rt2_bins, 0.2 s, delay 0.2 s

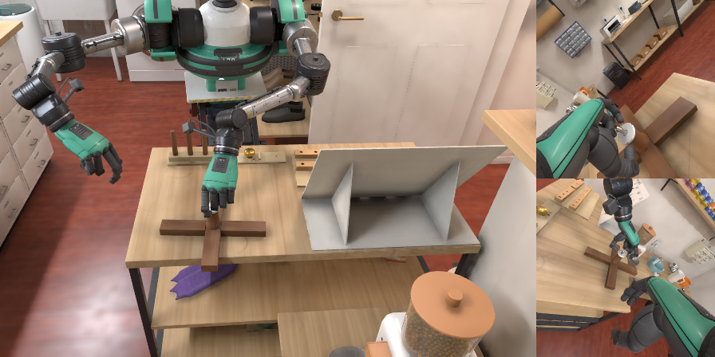R 587 -354 156, 0 0 -100, 49 87 0, 49, tips 15 14 124, 24 78 125, 7 79 126, -10 40 66, -21 39 60. L 660 -107 71, 11 -5 -99, -92 37 -12, 26, tips 16 -19 107, 17 -76 108, 6 -44 66, -10 -42 58, -22 -42 53. Base. Camera 1439 -147 757, -78 17 -61, 19 98 3

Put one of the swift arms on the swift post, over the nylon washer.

0 128 128 128 128 128 128 123 128 128 128 128 128 128 128 128 128 128 128 128 128 128 128 128 128 133 128 128 128 169 128 128 128 128 128 128 128 128 129 128 128 128 128 128 130 128 128 128
